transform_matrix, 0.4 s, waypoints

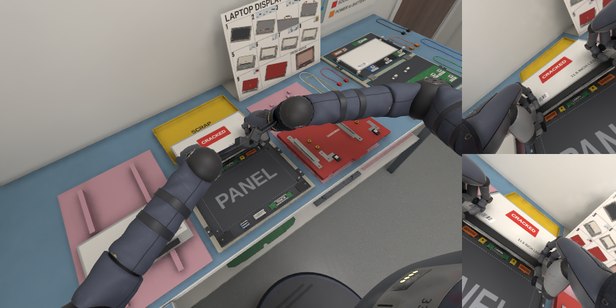R 570 -114 46, 2 5 -100, 100 3 2, 2, tips 18 35 106, 19 59 109, 6 45 63, -10 42 56, -22 42 51. L 574 66 47, 2 -5 -100, -100 7 -2, 2, tips 17 -35 106, 18 -59 109, 7 -45 63, -10 -42 56, -22 -42 51. Base. Camera 216 185 634, 50 -30 -82, -57 -82 -5
right matrix: -0.030 0.999 0.019 0.570 0.998 0.029 0.051 -0.114 0.050 0.021 -0.999 0.046; gripper: 0.002; thumb: 0.018 0.035 0.106; index: 0.019 0.059 0.109; middle: 0.006 0.045 0.063; ring: -0.010 0.042 0.056; little: -0.022 0.042 0.051
left matrix: -0.072 -0.997 0.019 0.574 -0.996 0.071 -0.053 0.066 0.052 -0.023 -0.998 0.047; gripper: 0.002; thumb: 0.017 -0.035 0.106; index: 0.018 -0.059 0.109; middle: 0.007 -0.045 0.063; ring: -0.010 -0.042 0.056; little: -0.022 -0.042 0.051
base: 0.000 0.000 0.000

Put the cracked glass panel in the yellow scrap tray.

right matrix: -0.036 0.999 0.011 0.674 0.998 0.035 0.057 -0.120 0.057 0.013 -0.998 0.041; gripper: 0.000; thumb: 0.020 0.053 0.094; index: 0.023 0.039 0.095; ring: -0.010 0.042 0.057; little: -0.021 0.041 0.051
left matrix: -0.068 -0.998 0.011 0.676 -0.996 0.068 -0.053 0.060 0.052 -0.015 -0.999 0.041; gripper: 0.000; thumb: 0.021 -0.055 0.093; index: 0.023 -0.039 0.094; middle: 0.007 -0.044 0.064; ring: -0.011 -0.042 0.056; little: -0.021 -0.041 0.052
